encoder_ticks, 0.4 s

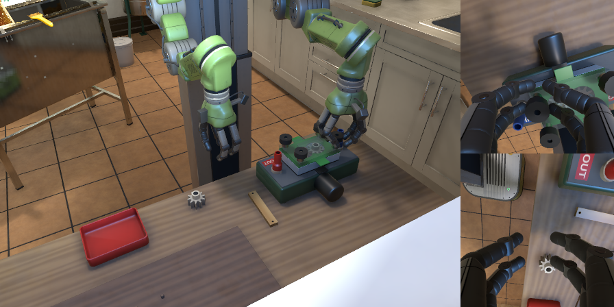R joints 4 -35 69 83 108 161 94, 395 -220 979, 0 0 -100, 98 18 0, 34, tips 18 -25 147, 18 25 146, -18 25 146, -18 -25 147. L joints -17 0 86 13 43 -123 131, 539 53 1001, 1 0 -100, -33 -94 0, 8, tips 18 14 144, 18 -10 143, -18 -21 146, -18 23 146. Torso joints 795. Base. Camera 1087 -517 1548, -71 34 -61, 45 89 -3
2093,1648,2834,2995,3281,3879,3122,34,18,-25,147,18,25,146,-18,25,146,-18,-25,147,1849,2048,3032,2196,2533,650,3536,8,18,14,144,18,-10,143,-18,-21,146,-18,23,146,795,0,0,2048

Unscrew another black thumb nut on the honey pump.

2093,1648,2834,2995,3281,3879,3122,35,18,-25,147,18,25,146,-18,26,146,-18,-25,146,1852,2049,3044,2177,2529,656,3612,7,18,14,144,18,-10,143,-18,-9,143,-18,10,142,795,0,0,2048
